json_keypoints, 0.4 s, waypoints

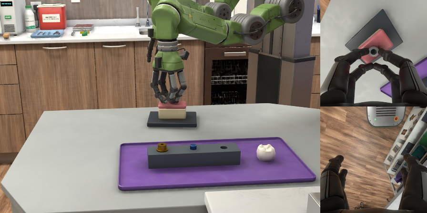R 357 -152 107, 0 0 -100, 0 100 0, 126, tips 18 -74 147, 18 74 147, -18 74 147, -18 -74 147. L 527 222 80, 0 0 -100, -31 95 0, 16, tips 18 16 147, 18 -16 146, -18 -6 142, -18 5 142. Base. Camera 1099 1287 449, -43 -85 -31, -89 46 -1
{"right": {"points": [357.5, -152.3, 227.3, 357.2, -225.3, 107.4, 357.3, -79.2, 107.3], "thumb": [18.4, -73.8, 146.7], "index": [18.4, 73.6, 146.7], "middle": [-18.4, 73.6, 146.7], "ring": [-18.4, -73.6, 146.7]}, "left": {"points": [527.3, 221.2, 199.8, 521.5, 238.8, 79.9, 532.7, 204.3, 79.7], "thumb": [18.4, 15.8, 146.7], "index": [18.4, -16.5, 146.3], "middle": [-18.4, -6.0, 142.4], "ring": [-18.4, 5.2, 142.2]}, "base": [0.0, 0.0, 0.000]}

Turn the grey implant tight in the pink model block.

{"right": {"points": [357.2, -152.2, 227.4, 357.1, -225.2, 107.3, 357.2, -79.1, 107.4]}, "left": {"points": [524.7, 205.2, 199.3, 530.6, 214.1, 79.3, 517.8, 196.4, 79.4], "thumb": [18.3, -1.9, 138.9], "index": [18.4, 7.7, 135.5], "middle": [-18.4, 4.8, 137.3], "ring": [-18.4, -4.8, 137.0]}}
